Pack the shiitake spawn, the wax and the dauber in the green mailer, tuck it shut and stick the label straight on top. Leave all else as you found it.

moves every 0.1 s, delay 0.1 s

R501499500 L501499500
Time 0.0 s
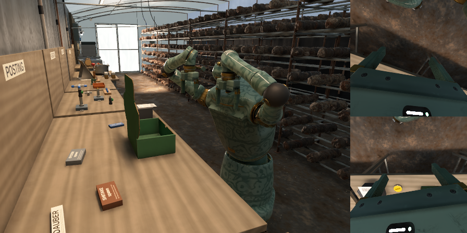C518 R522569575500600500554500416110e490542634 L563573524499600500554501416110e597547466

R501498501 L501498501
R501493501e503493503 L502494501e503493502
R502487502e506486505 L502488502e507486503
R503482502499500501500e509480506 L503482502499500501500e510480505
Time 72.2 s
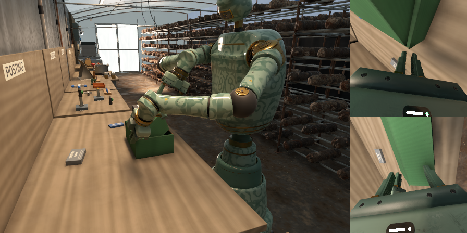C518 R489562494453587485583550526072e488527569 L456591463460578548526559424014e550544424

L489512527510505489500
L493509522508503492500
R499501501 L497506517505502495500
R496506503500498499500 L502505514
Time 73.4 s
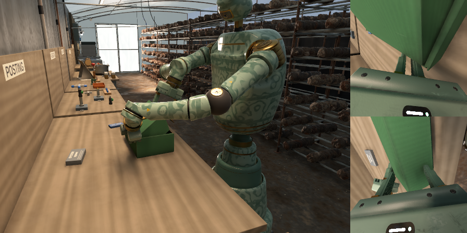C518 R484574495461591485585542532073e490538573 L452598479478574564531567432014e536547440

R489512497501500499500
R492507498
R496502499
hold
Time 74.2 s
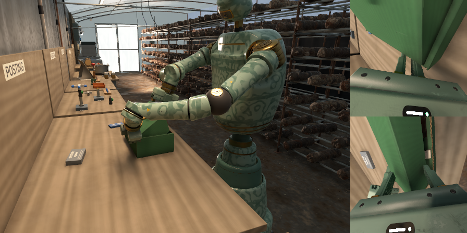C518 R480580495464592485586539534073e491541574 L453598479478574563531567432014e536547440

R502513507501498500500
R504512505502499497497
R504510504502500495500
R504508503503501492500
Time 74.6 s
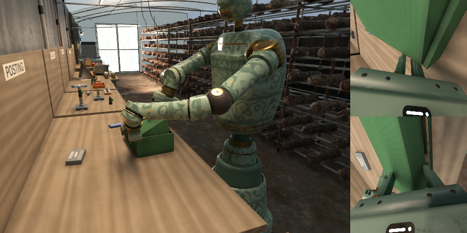C518 R481584497466593485585537537071e491544577 L453598479478574563531567432014e536547439

R504506503505501490500
R504506502506500488500
R504506502505500488500
R505506502505500488503
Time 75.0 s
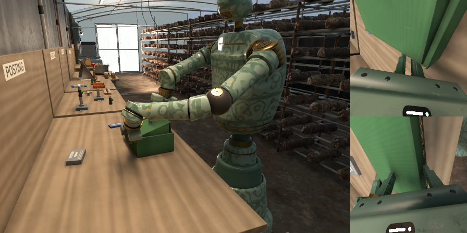C518 R482587498480597491590522538070e492543575 L453598479478574563531567432014e536547439

R505505502505500489500
R504506502505501490500
R503507502504501491500
R502508501503500493500
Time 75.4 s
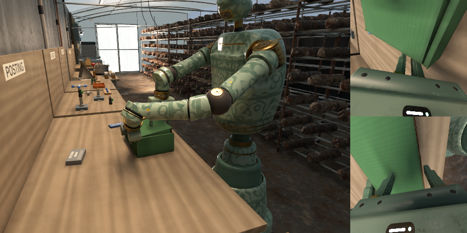C518 R484589499495600498592506539073e492542572 L453598479478574564531567432014e536547439

R501509501502500496500
R501507501
hold
hold
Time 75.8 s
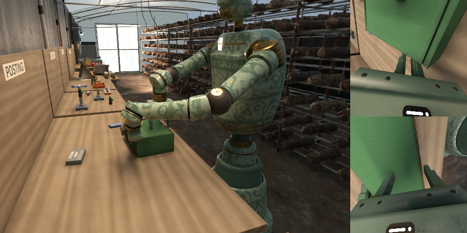C518 R484592499500600500592501539073e493543571 L453598479478574564531567432014e536547439

hold
R501502501
R501504501
R501504501501500499500
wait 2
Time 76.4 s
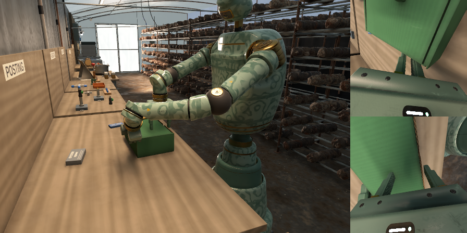C518 R484592499499600499592501539073e493543571 L453598479478574563531567432014e536547439

R500492503499499501496 L499489497499503502515
R498479506498499502500e493495510 L498476493497506504500
R497467508496499504496 L498467491495508505500
R498464508496498504496 L499465491495509505500
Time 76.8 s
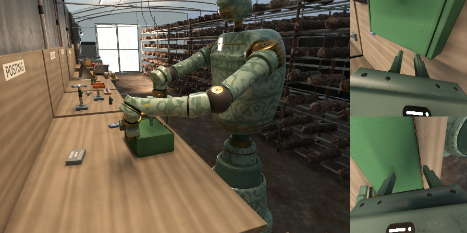C518 R483587500497600497592504540067e492542573 L452592477479575562524566429029e536545438

R498468506496498504496 L499469492496508504500
R498477504497499503496 L499478494497506503500
R499488502499500501496 L499489497
R500495501500500500496
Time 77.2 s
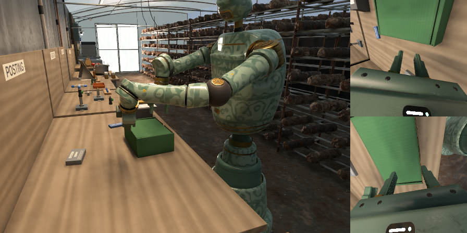C518 R482574503491599491590512541059e488536578 L451580474481578560513563423029e535538436

R501499500500500500496 L500499501
R500500501500500500496
R500500501500500500496
R501500500500500500496
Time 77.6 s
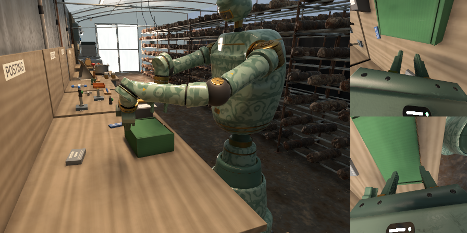C518 R482574503491599491590512541051e487535579 L451580474481578560513563423029e534538436

R501500499500500500496
R501500500500500500497
hold
hold
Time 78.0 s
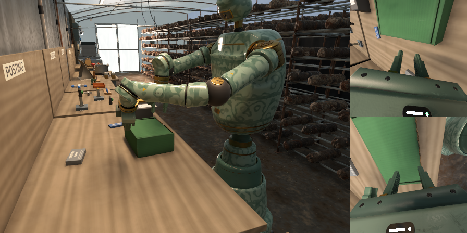C518 R482574503491599491590512541046e487535579 L451580474481578560513563423029e534538436

hold
B500500499
B499497490
B497493474
B496489457
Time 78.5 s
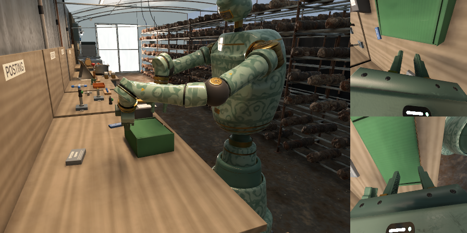C518 R482574505491599492591511539046e488536580 L450580477482577561512563423029e533538437

B495486444
B494484439
B494485441
L501499499500500501500 B495487449
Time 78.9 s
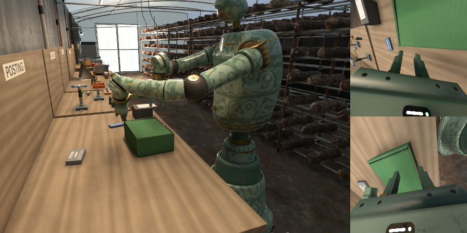C518 R477574531490599493596512524046e495535602 L441580509493578563499563422029e518538453

B496490462
L501500499 B498495481
hold
hold
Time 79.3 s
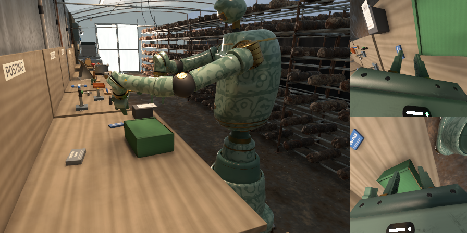C518 R477574546489599494598512514046e503536617 L439580527498578563491563423029e508538466

hold
hold
R500501512497497504500 L505498493498504503500
R499502523494495509500 L509496484496508506500
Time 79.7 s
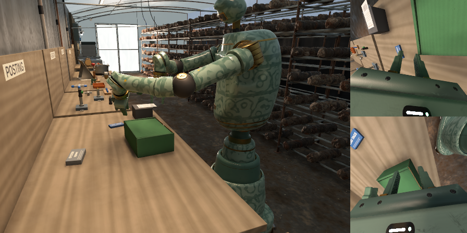C518 R477574546488599493598512515046e503536617 L440580526498578563490563423029e509538466

R499503531492494511500 L511495480495511507500
R499503535491493512500 L512494479494513508500
R498504536491492513500e527529549 L512494478494513509500
R498503535491492513500e532527547 L513495477494513508500
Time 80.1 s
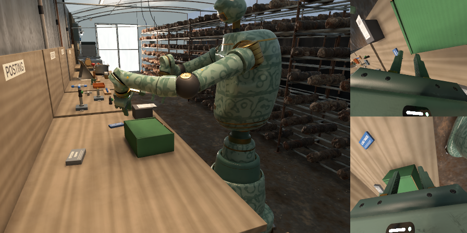C518 R476576560473594480592532521046e509544635 L444578517498582557470554421029e512537459

R499503535491492512500e537523546 L513495476494513508500
R499503535491492512500 L512494477494513508500
R499504535491492512500 L512494477494513508500
R499503534491493513500 L512495477495513508500
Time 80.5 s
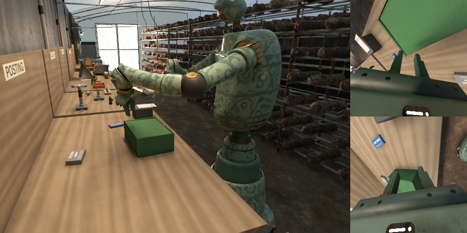C518 R475577575459583463582552526046e524554655 L449576507498587549449541425029e516535451

R499502534491493513500 L512495477495513509500
R500502534490492513500 L512494477494513509500
R500502535490492513500 L512494477494513508500
R499502536490492513500 L512494477494513508500
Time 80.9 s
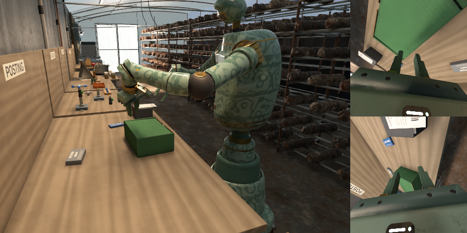C518 R475578590449568448567570526046e544554673 L454573497494590542430527433029e522534444

R499504535490492513500 L511494476494513508500
R498506534490492513500e530478521 L511494477494512508500
R496510532491494511500e522487512 L510495480495511507500
R493514530491496510500e519505502 L509496482495510507500
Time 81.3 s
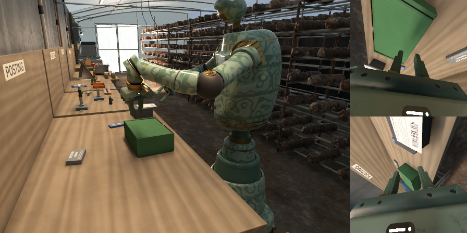C518 R474580606444550434549584522046e561545685 L459571487490593536417512446029e528532437

R492516526492497510500e521527490 L508496484496509506500
R493516523493498509500e521538482 L507496485497508505500
R495513518494498507500 L505496488497506504500
R498507509 L503498494498503502500
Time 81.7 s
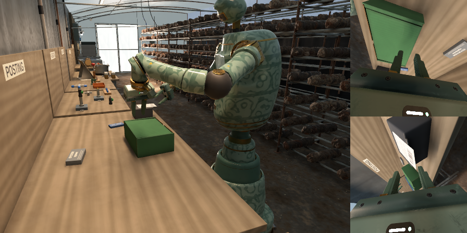C518 R470588618441535427537592514046e569553682 L462569480486594532410501457029e534531432

hold
hold
R500499499
R498500498
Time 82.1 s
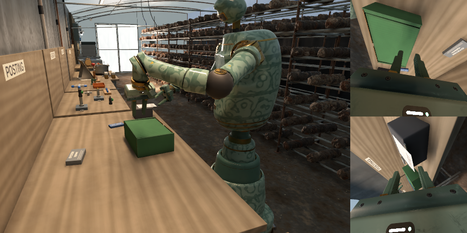C518 R470589619441532426535593512046e571557680 L462569479486594531409500458029e535531432

R491503495
R486505492
R484505491
R487504493
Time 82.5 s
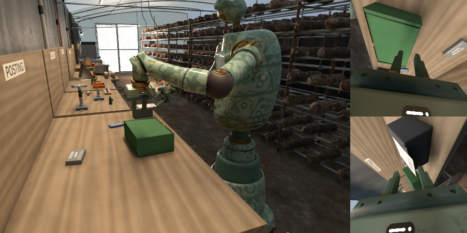C518 R466590617441532426535593512046e568560678 L462569479486594531409500458029e535531432

R493502497
R499501499
hold
hold
R500499500500500500460
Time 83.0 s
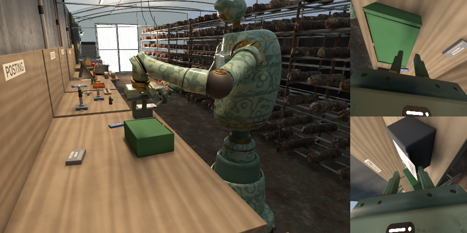C518 R463591615441532426536593512046e564562675 L462569479486594531409500458029e535531432

R500499500500500500460
R501499500500500500468
hold
R500494500500500500500
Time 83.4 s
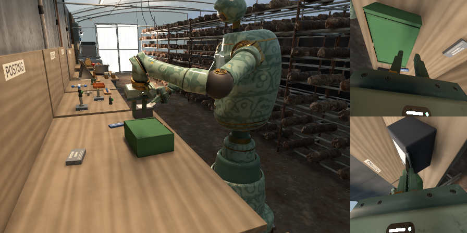C518 R463591615441533426536592512000e565562675 L462569479486594531409500458029e535531432

R501485501501500498500
R501475502502501495500
R501468502503501494500e490465521
R501465496503500493500
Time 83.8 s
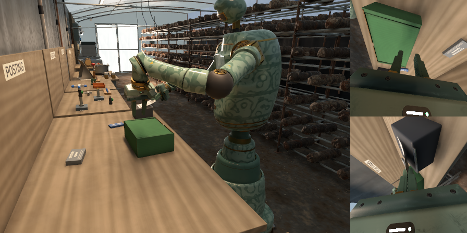C518 R463585615442536427539591513000e563556679 L462569479486594531409500458029e535531432

R501464485503499491500
R502468471503499491500
R503480457503500493500
R504491449502500495500
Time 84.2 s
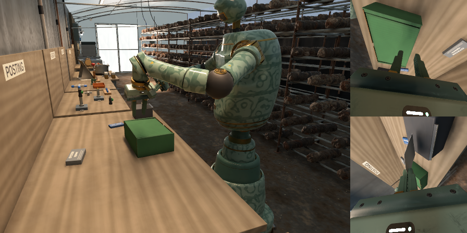C518 R464571609448546428549585518000e556544684 L462569479486594531409500458029e535531432

R504495446501499497500
R504496446501499497500
R505496446501499497500
R505496446500499497500
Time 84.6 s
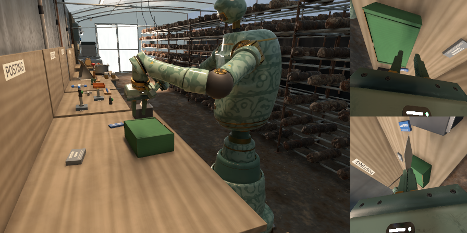C518 R465568586451550429554581521000e543550676 L462569479486594531409500458029e535531432

R505497445500499499500
R505498446499499502500
R506500446498499504500
R506503446497499507500e492528455
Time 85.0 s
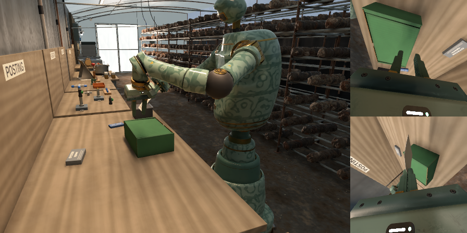C518 R467567562453551428555581522000e532558660 L462569479486594531409500458029e535531432

R506504446496499509500e500530454
R507505446495499511500
R508505445495499512500
R508506446495499512500
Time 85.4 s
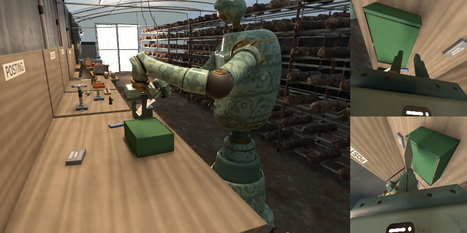C518 R469569539449541425544588518000e530569641 L462569479486594531409500458029e535531432

R507507447495499512500
R507507450495499512500
R506505458496500510500
R505504471497500507500
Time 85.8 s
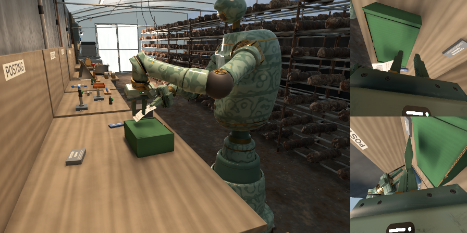C518 R472571516444527422528595512000e534577621 L462569479486594531409500458029e535531432

R503503486
hold
hold
hold
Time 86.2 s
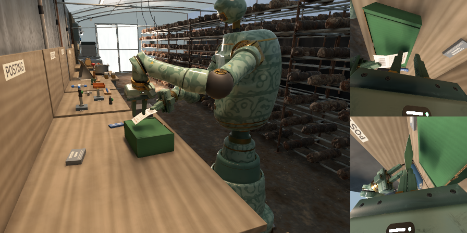C518 R473572507442521421522597510000e537579613 L462569479486594531409500458029e535531432

hold
hold
R499500502
hold
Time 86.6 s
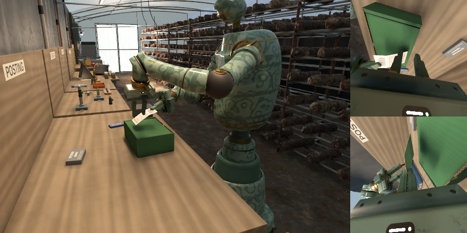C518 R473573508442521421522597510000e537579614 L462569479486594531409500458029e535531432

hold
hold
R502509499500500499500 L501505509
R504519499501500497500 L501511518
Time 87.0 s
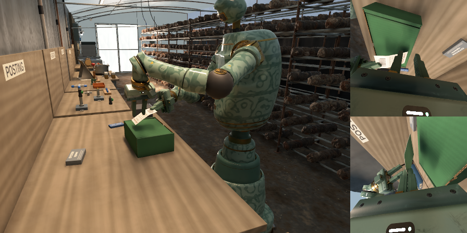C518 R472573508442521421523597510000e537579614 L462569479486594531409500458029e535531432

R506519500502500495500 L501513522
R506514502503500495500 L501513521500501500500
R506510502503500495500 L501513521
R505509502502500495500 L501513521
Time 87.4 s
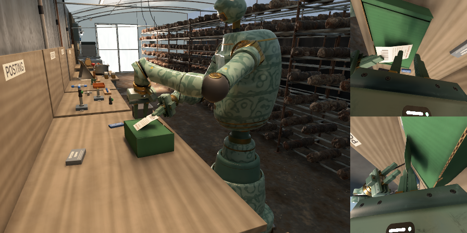C518 R475581508444528422529595513000e539580614 L463575489486594531409500459029e532534434

R504508502502500495500 L501512521
R503507501502500495500 L500513521
R502505501502500495500 L500514519
R502505501502500495500 L501515517
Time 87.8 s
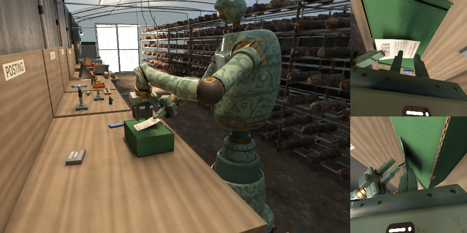C518 R476584509446534423536592515000e539580614 L463581498486594531409500459029e529538438

R501504501502500496500 L501516514
R501504500502500497500 L500517511
R500503500502500497500 L500515507
R500503500501500496500 L500513503
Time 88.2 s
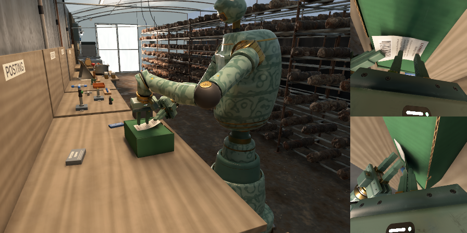C518 R476586509449539424541589518000e537579614 L463588503486594531409500459029e528542442

R501503501501500497500 L500510501
R501502500501500497500 L501509501
L501509500
hold
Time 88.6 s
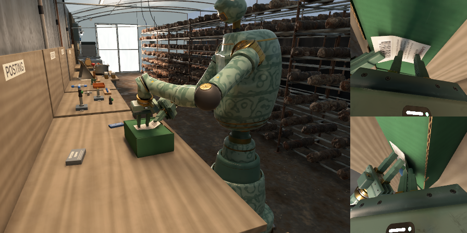C518 R476588509451543425546586520000e536578614 L462591504486594531409500459029e528544443

L500508500
hold
R501497500500500501514
R500496500 L500507500499500501500
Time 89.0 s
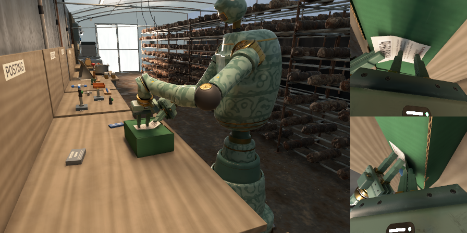C518 R476588509451544425546586520000e536578614 L462591504486594531409500459029e528544443

R501495500 L500506500499500502500
R504495503 L500506500499500503500
R507497506 L500505500498500503500
R509498508 L500504500498500503500
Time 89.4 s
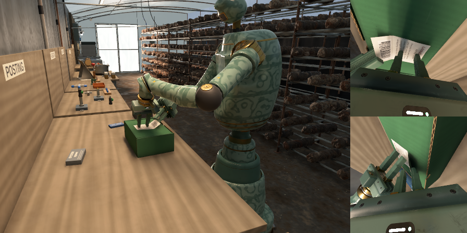C518 R477586510450543425546587520014e536578614 L462591504482594530409496459028e529544442

R510498510 L501502500
R513496514 L502496501499500501500
R514495516e512506514 L505490503
R510496510 L513489506
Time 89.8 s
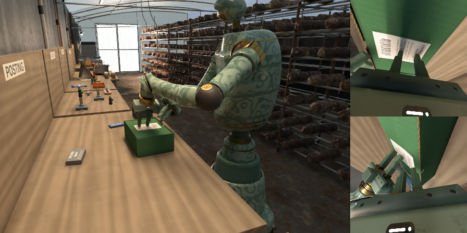C518 R482585515450543425546587520014e539580619 L463590504480594528409493459029e529544442

L519494508
L518500507
L514503506
L508506504
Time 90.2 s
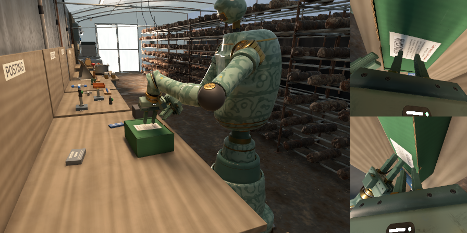C518 R484584516450543425546587520014e542581621 L470588507480594528409493459029e531543440

L504508502
L502508501
L501507500
L501505500
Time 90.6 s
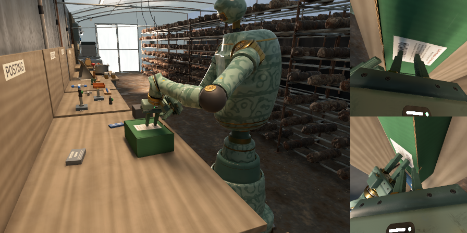C518 R484584516450543425546587520014e542581621 L471591508480594528409493459028e532544439

hold
hold
hold
R494492511500500499540 L501489499
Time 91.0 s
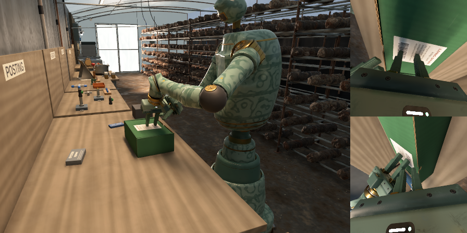C518 R484584516450543425546587520014e542581621 L471591508480594529409493459028e532544439

R487484523500500499540 L503474495
R481482531500500500534 L510468484500500500500
R477485534 L520471473501500498500
R474489535 L524475466
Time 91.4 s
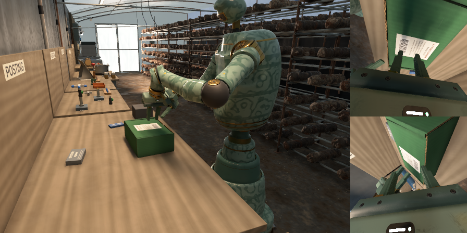C518 R478578527450543425546587520060e537578628 L475581503481594529409494459029e534539436

R473493536 L525478464501500497500
R471494538 L526479463501500497500
R473495536 L525480465501501497500
R477495530e494484522 L522482470501501497500
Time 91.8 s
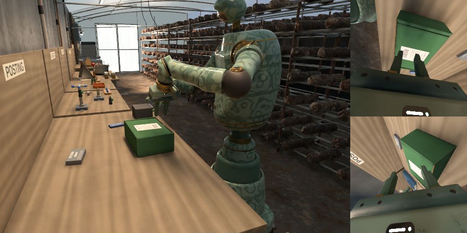C518 R466575542450543425546587520060e532570642 L485572487484594530409497459029e547529425

R483496522e496489514 L516486478501500498500
R491498512 L509493487
hold
R500500500
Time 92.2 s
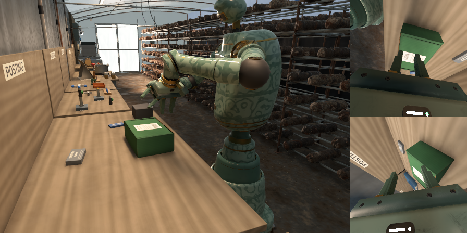C518 R460574550450543425546587520060e530565649 L491567479486594531409499459029e557521420

hold
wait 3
R501499499
hold
hold
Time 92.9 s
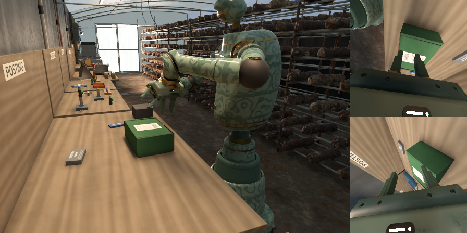C518 R460574550450543425546587520060e530565649 L491567479486594531409500459029e557521420

R501500500
hold
hold
hold
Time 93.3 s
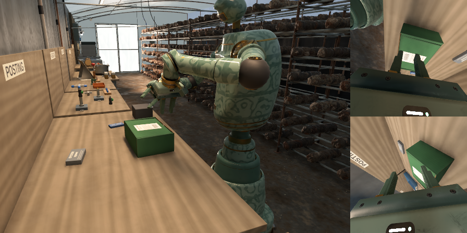C518 R460574550450543425546587520060e530565649 L491567479486594531409500459029e557521420

hold
hold
hold
hold
